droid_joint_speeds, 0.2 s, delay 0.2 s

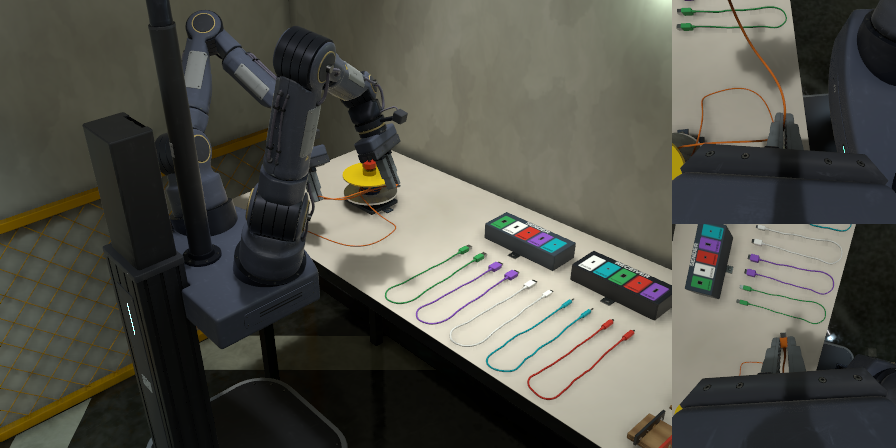R joints -44 10 -23 120 -41 67 112, 362 -223 1027, 12 -36 -93, -95 -32 0, 10. L joints 22 39 54 129 -36 30 -42, 298 -12 932, -10 -54 -84, -98 18 0, 3. Torso joints 512. Base. Camera -629 -1297 1777, 52 69 -51, 77 -63 -5

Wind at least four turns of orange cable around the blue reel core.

[-0.21, 0.53, 0.22, -0.49, 0.26, 0.14, 0.23, 1.00, 1.14, -0.01, 0.45, -0.13, 0.17, 0.56, -0.87, 1.00, -0.001, 0.000, 0.000, 0.00]
